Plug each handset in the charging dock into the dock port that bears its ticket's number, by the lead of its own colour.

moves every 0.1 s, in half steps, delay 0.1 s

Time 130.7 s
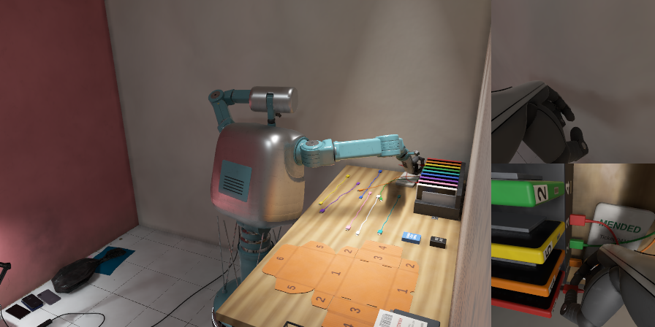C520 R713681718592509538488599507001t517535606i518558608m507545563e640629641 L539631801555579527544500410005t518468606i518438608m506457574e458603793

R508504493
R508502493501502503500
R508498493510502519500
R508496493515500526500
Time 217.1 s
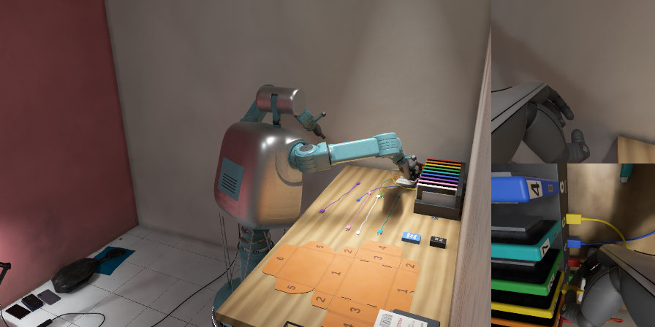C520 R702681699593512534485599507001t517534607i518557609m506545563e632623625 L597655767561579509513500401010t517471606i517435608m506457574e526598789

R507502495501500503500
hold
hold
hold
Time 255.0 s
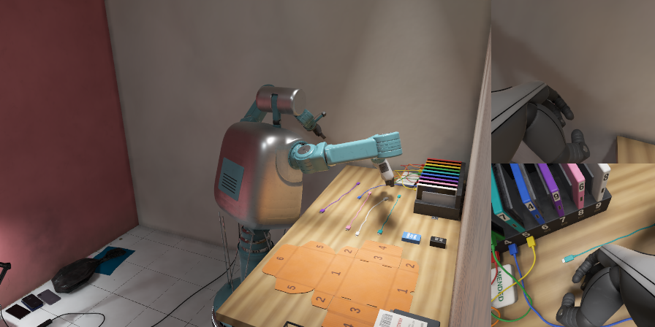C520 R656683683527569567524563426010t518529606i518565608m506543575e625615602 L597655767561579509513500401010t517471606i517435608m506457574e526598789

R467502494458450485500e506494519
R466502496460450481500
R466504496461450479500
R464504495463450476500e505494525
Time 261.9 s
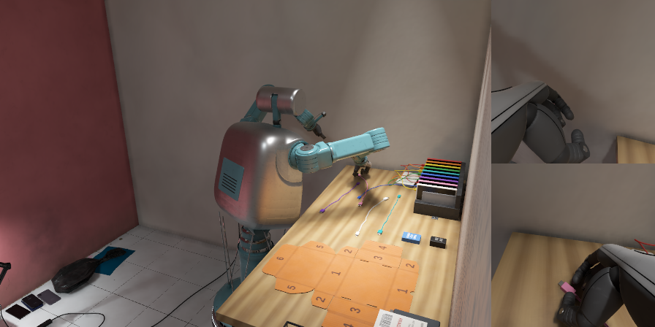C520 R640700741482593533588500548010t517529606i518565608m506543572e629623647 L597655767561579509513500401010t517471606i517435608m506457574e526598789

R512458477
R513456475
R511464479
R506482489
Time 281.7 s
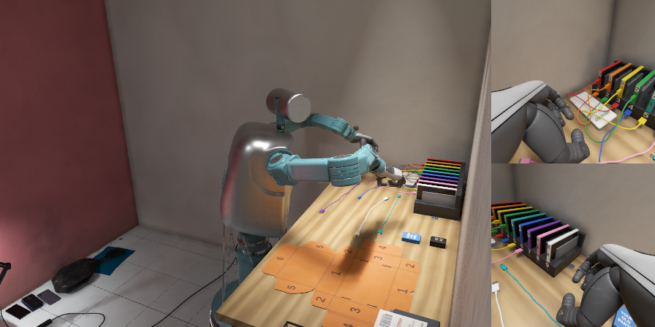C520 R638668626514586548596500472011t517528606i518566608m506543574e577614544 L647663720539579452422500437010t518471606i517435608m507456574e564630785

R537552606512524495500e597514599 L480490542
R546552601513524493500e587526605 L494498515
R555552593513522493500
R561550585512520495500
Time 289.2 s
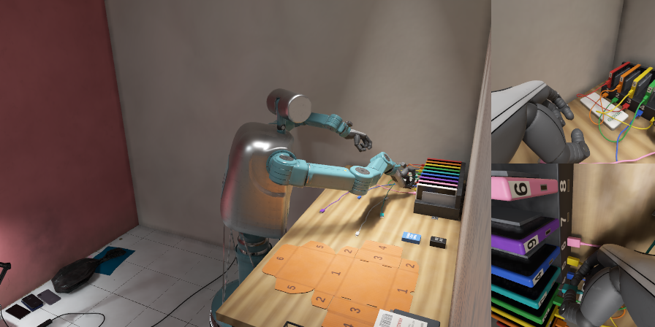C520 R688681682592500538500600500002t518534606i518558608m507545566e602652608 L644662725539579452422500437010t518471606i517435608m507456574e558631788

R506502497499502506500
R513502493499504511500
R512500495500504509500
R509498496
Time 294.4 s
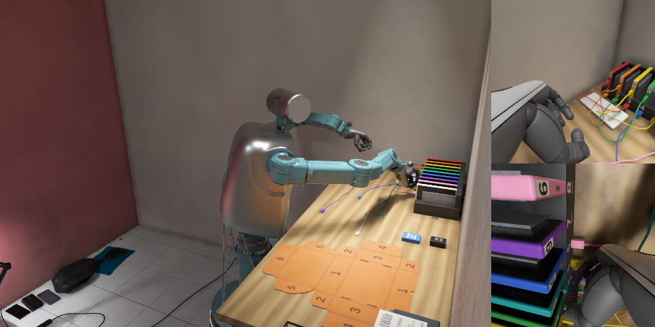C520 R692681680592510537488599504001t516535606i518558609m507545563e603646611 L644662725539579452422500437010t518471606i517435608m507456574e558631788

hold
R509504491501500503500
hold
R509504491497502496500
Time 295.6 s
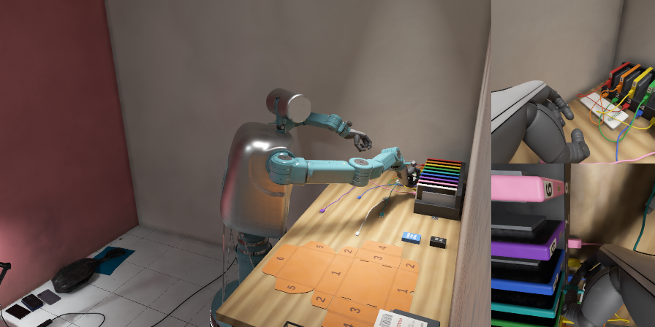C520 R692681679591517538478597508001t516535606i518558609m507545563e603645612 L644662725539579452422500437010t518471606i517435608m507456574e558631788

R512508490489502478500
R510506490493502487500
R510504490501502503500
hold
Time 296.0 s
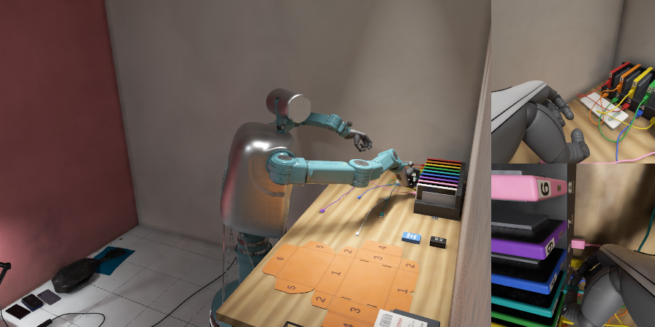C520 R692681680592510537487599504001t516535606i518558609m507545563e603646611 L644662725539579452422500437010t518471606i517435608m507456574e558631788

hold
hold
R506504494494500490500
R501504498490500481500t506520488i505480485
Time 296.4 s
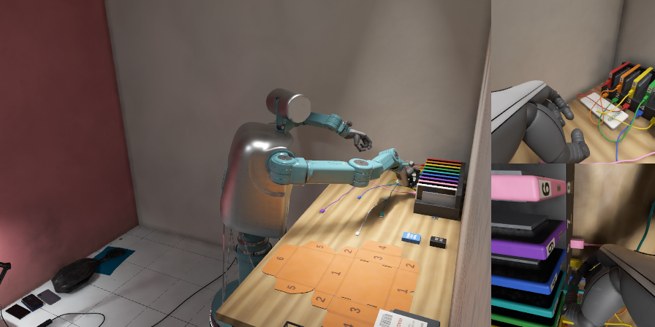C520 R692681680592511537486599505001t516535606i518558609m507545563e603645611 L644662725539579452422500437010t518471606i517435608m507456574e558631788

R500502500490500485500t502507497i502492496
Rt499500500i500501500
Rt499499500
Rt499498500i499503500
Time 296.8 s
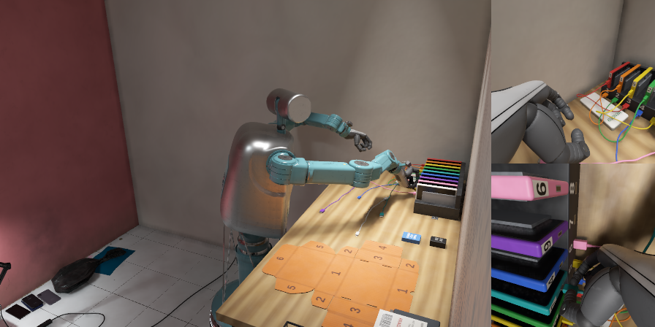C520 R692681680593506537494600499002t517535606i519558609m507545563e603646611 L644662725539579452422500437010t518471606i517435608m507456574e559631788

Rt500497501
Rt500496501i500503500
Rt500498500i500503500m500500501
R499500502501500498500t501500499i500502499m500499505
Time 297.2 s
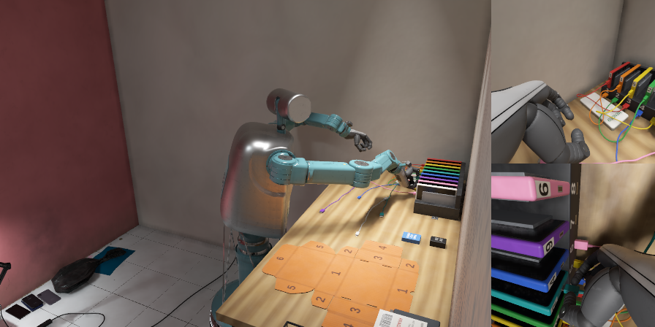C520 R692681679593506537494600499008t516531607i518562609m507545563e603646611 L644662725539579452422500437010t518471606i517435608m507456574e558631788

R494500508501498494500i500500499m500498507
R489500512501496489500m500498507e502500492
R485500515500496491500m500499507
R485500510
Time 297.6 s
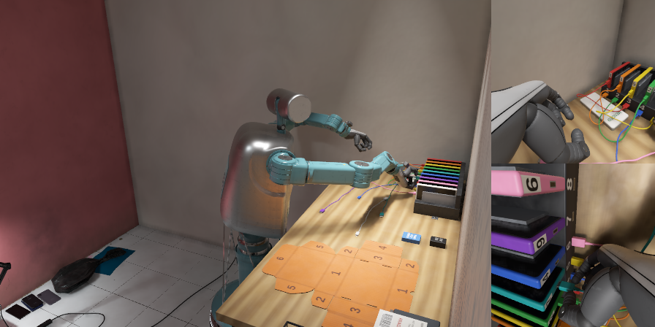C520 R690681681592501538499600500006t517532606i518562608m507543570e603646610 L644662725539579452422500437010t518471606i517435608m507456574e558631788

R490500506m500500504
hold
Rm499501502
Rt501502500i500497500
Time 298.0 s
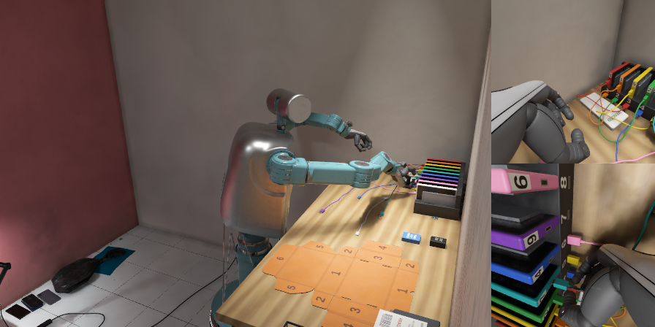C520 R688681682592500539500600500005t517532606i518562608m507543574e603646609 L644662725539579452422500437010t518471606i517435608m507456574e558631788

Rt500504500i500495500m500501500
hold
Rt500503500i500495500
Rt500502500i500495500
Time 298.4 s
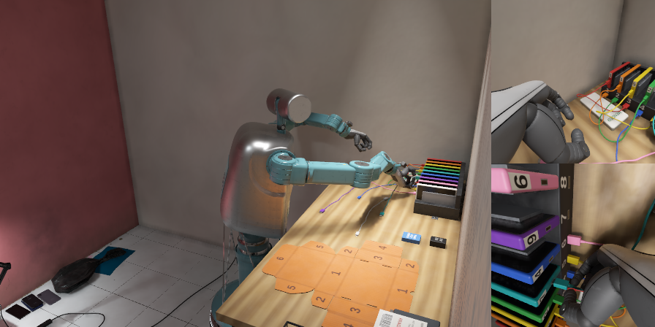C520 R688681682592500539500600500001t517535606i518558608m506544574e603646609 L644662725539579452422500437010t518471606i517435608m507456574e558631788

Ri500495500
Rt500502500i501495499
Rt500502500i501495499
Rt500503500i501495499
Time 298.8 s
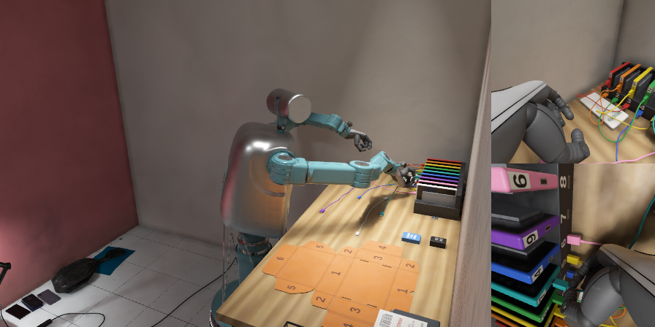C520 R688681683592500539500600500000t517537606i519554608m506544574e603646610 L644662725539579452422500437010t518471606i517435608m507456574e558631788

R502500496503500504500t500504500
R506500494505500507500t500504500i500495498
R508500493506500510500t500505500i500499499
R510500490507500513500t501505497i501494496m500500499
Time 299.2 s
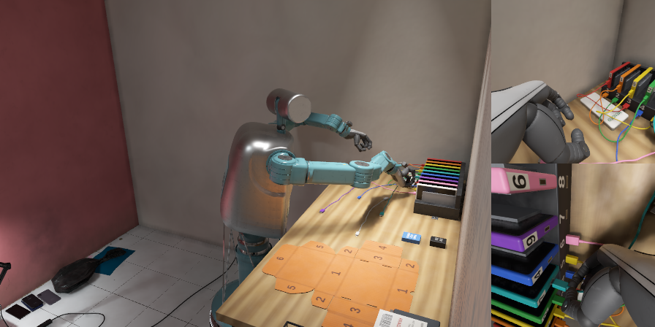C520 R688681683592503539495600503000t517539607i519552609m506544574e603646609 L644662725539579452422500437010t518471606i517435608m507456574e558631788

R513500489505502512500t503515490i504485489m500500497
R514502487504502509500t505523481i506477480
R516500486t505524481i506477480m500500497
R518500483m500500497
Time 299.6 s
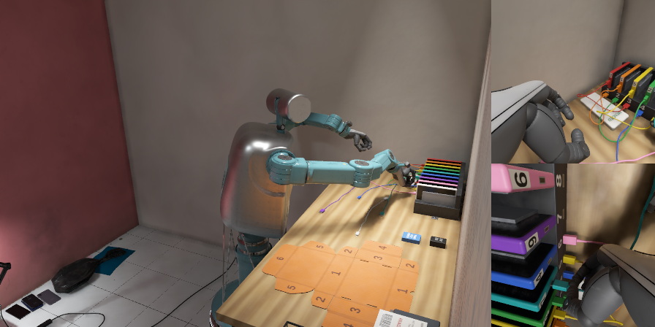C520 R689681683591508540489599506000t517542605i520550606m507544572e603646610 L644662725539579452422500437010t518471606i517435608m507456574e558631788

Rm500500497
Rm500500497
Rm500500497
Rm500500497
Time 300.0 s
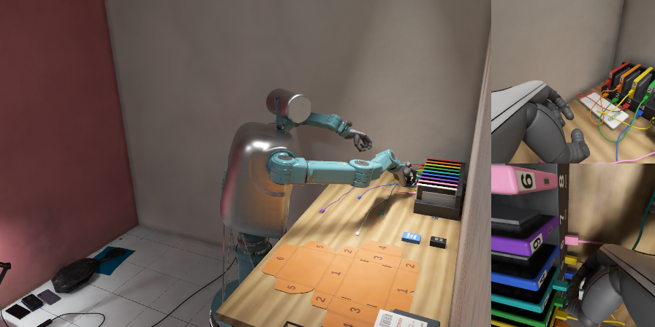C520 R690681682591508540489599507000t517542605i519550606m507544568e603645610 L644662725539579452422500437010t518471606i517435608m507456574e558631788

R511502488497502496500m500500497
R504502493493502487500m500500497
R498500499488500480500i506478482
R497500501491500484500t504517488i504484488m500500501
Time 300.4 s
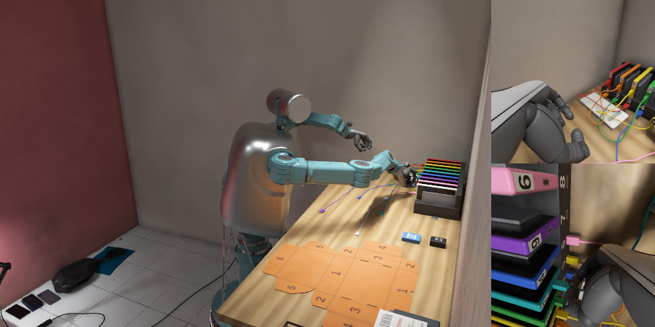C520 R689681682592504539495600503000t517542605i519550606m507544565e603646610 L644662725539579452422500437010t518471606i517435608m507456574e558631788

Rt502504497i501498497
Rt501494501i499508501m499500506
Rt501492501i499510501
Rt501492501i498509501m500500506
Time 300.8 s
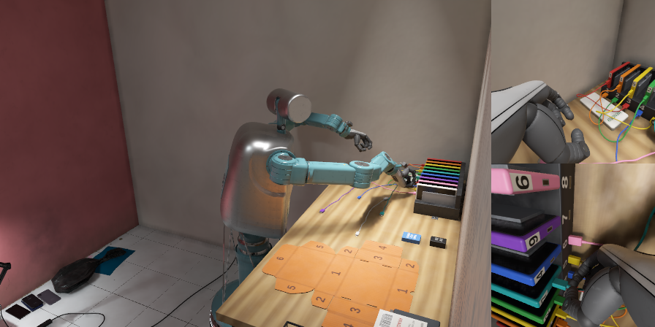C520 R689681682592500539500600500000t517539605i519554607m506544568e603646609 L644662725539579452422500437010t518471606i517435608m507456574e559631788

Rm500500502
Rt500499500i500501500m500500502
R496500498i500499500m500500502
R481498492
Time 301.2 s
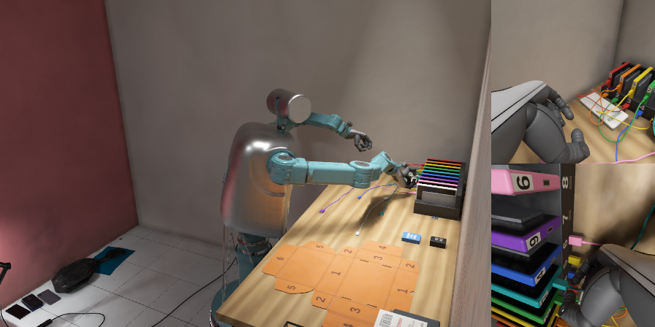C520 R689681682592500539500600500004t518533606i518561608m506544572e603646609 L644662725539579452422500437010t518471606i517435608m507456574e558631788

R464494483m500500502
R448486470i500499500
R442478460497498501500
R445470455486490506500e503462431
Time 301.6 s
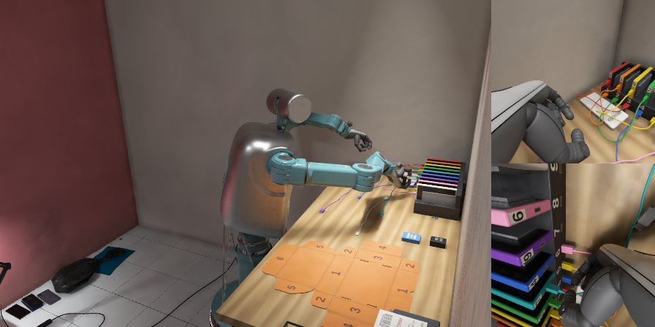C520 R679678676592501539500600500003t518534606i518560608m506544574e604645597 L644662725539579452422500437010t518471606i517435608m507456574e558631788

R454464455476480512500
R467464460462472516500
R478468465451466519500
R482472470447464519500
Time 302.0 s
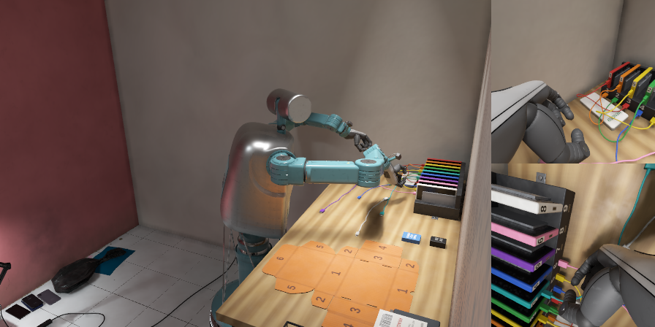C520 R671672668582522552492596473003t518534606i518560608m506544574e604633588 L644662725539579452422500437010t518471606i517435608m507456574e558631788

R485474469447462515500
R482474466445464509500
R480474460445464505500
R479474455446464503500
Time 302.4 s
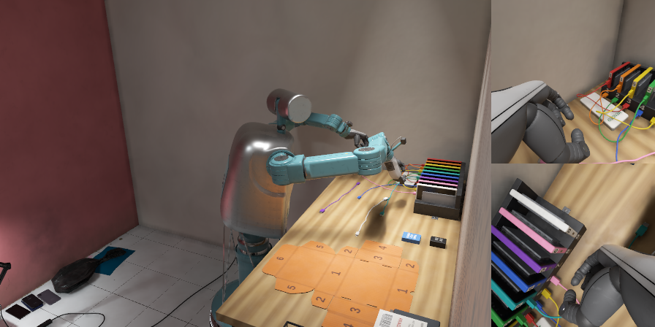C520 R666668660565550558498577436003t518534606i518560608m506544574e603622587 L644662725539579452422500437010t518471606i517435608m507456574e558631788

R477476449448466500500
R475476444450468496500
R473474440451468494500
R469474434455468492500
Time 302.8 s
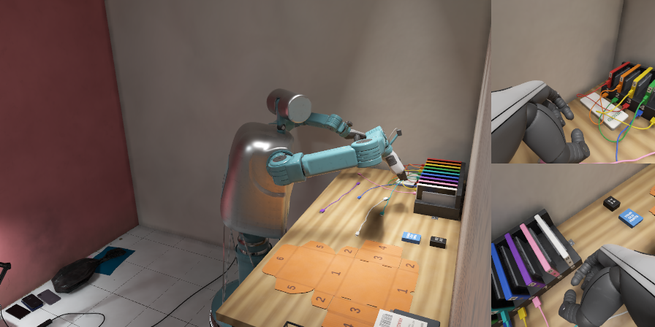C520 R661664650554567551515553416003t518534606i518560608m506544574e601616584 L644662725539579452422500437010t518471606i517435608m507456574e558631788

R468474429456470488500
R465474420459474487500e467464439
R461472416464476487500e457464432
R458470408468478488500e447470420
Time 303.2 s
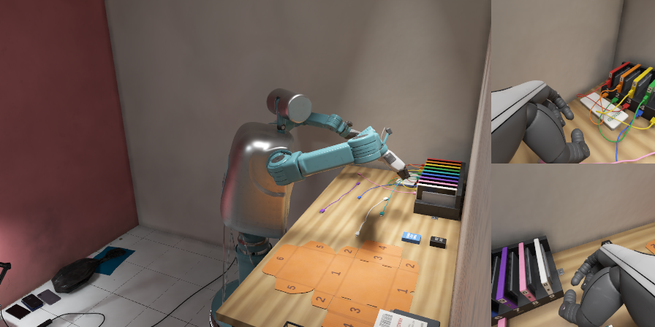C520 R654658634551577540537523410003t518534606i518560608m506544574e595608574 L644662725539579452422500437010t518471606i517435608m507456574e558631788

R457472402473480488500
R454470399481484490500
R454470399486490493500
R460474409491494495500
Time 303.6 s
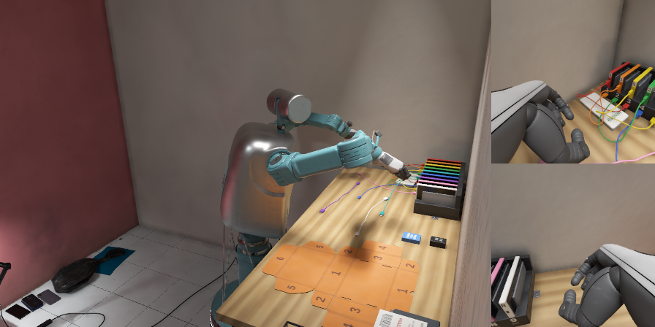C520 R645652612552578533550503413003t518534606i518560608m506544574e583605555 L644662725539579452422500437010t518471606i517435608m507456574e558631788

R465480420
R471484435
R479486450
R487492473e473504483
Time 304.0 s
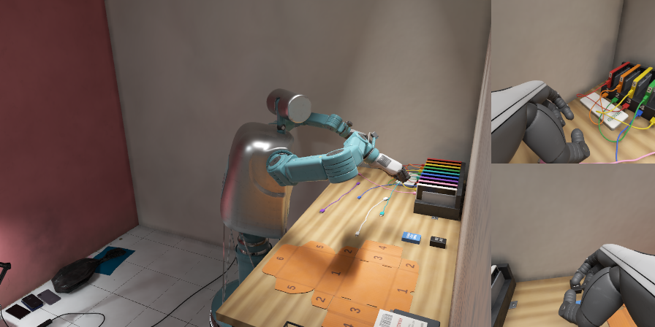C520 R637648595553579532552500414003t518534606i518560608m506544574e565611537 L644662725539579452422500437010t518471606i517435608m507456574e558631788

R496498491
hold
hold
hold
hold
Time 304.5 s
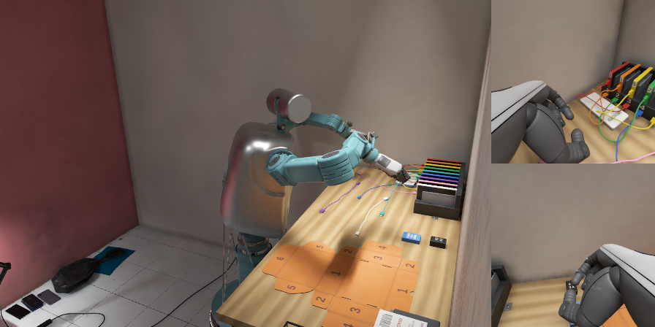C520 R637647594553579532552500414003t518534606i518560608m506544574e564610537 L644662725539579452422500437010t518471606i517435608m507456574e558631788

B499498495
B495492482
B491486469
B490484464
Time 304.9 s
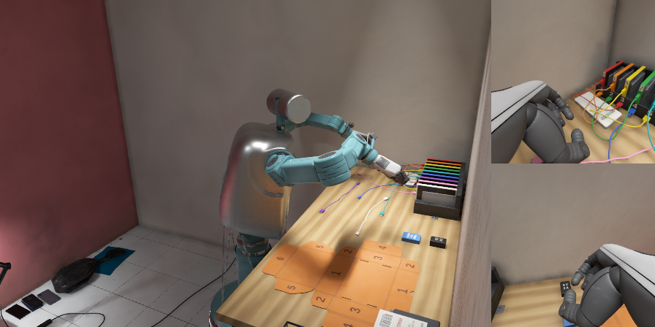C520 R633647587554579530548500412003t518534606i518560608m506544574e560610534 L646663718537579450420500440010t518471606i517435608m507456574e561631785

B492488472
hold
hold
hold
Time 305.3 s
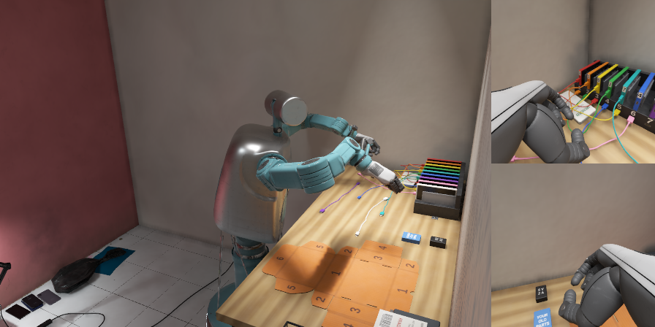C520 R625647574556579527543500410003t518534606i518560608m506544574e547610524 L646662703534579448416500445010t518471606i517435608m507456574e567631774

hold
hold
hold
L498506483t500502500i500499500
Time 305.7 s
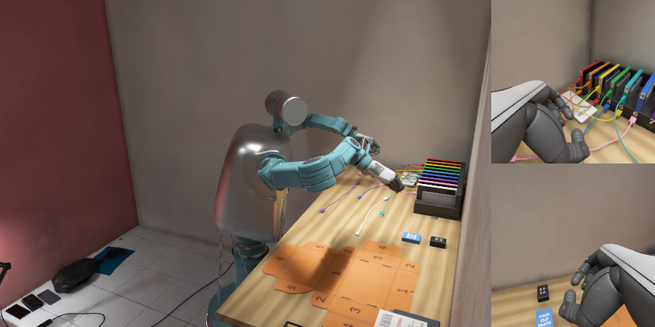C520 R626647575556579527543500410003t518534606i518560608m506544574e548610525 L646662704534579448416500445010t518471606i517435608m507456574e567631775

L496514461500504500500t500503500i500497500
L495520445500512500500
L494524438500520500500
L493526428500530500500
